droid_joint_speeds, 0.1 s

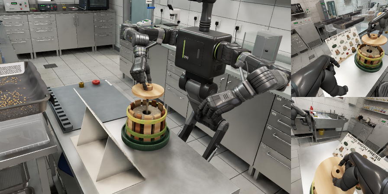R joints 99 14 -89 84 87 -53 50, 501 122 286, -19 33 -93, 86 51 0, 23, tips 16 21 124, 16 72 125, 6 45 63, -10 43 56, -22 42 51. L joints 87 71 -70 63 120 -83 -22, 481 462 292, -18 -39 -90, -91 42 0, 43, tips 15 -7 124, 15 -87 125, 6 -44 74, -10 -40 66, -22 -39 60. Torso joints 369. Base. Camera 1166 912 741, -57 -69 -45, -78 62 5

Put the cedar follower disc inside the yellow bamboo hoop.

[-0.04, 0.00, -0.02, 0.00, -0.03, 0.03, 0.00, 0.92, 0.000, 0.000, 0.000, 0.000, 0.000, 0.000, 0.000, 0.000, 0.000, 0.000, 0.000, 0.000, 0.000, 0.000, 0.000, 0.00, 0.00, 0.00, 0.00, 0.00, 0.00, 0.00, 0.55, 0.000, 0.000, 0.000, 0.000, 0.000, 0.000, 0.000, 0.000, 0.000, 0.000, 0.000, 0.000, 0.000, 0.000, 0.000, 0.000, 0.000, 0.000, 0.00]
